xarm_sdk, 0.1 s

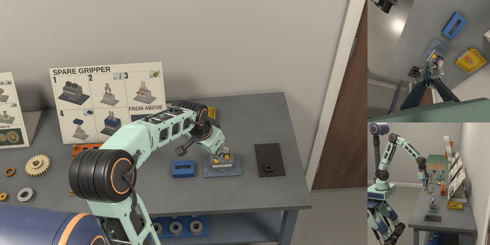R 500 -81 1018, 25 -18 -95, 58 81 0, 0. Camera -206 -157 2002, 64 15 -75, 11 -99 -10
arm.set_servo_cartesian([499.7, -80.9, 1018.4, 180.0, 17.8, 144.2])
arm.set_gripper_position(0)

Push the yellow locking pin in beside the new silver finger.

arm.set_servo_cartesian([493.8, -81.1, 1006.2, 179.9, 17.8, 153.2])
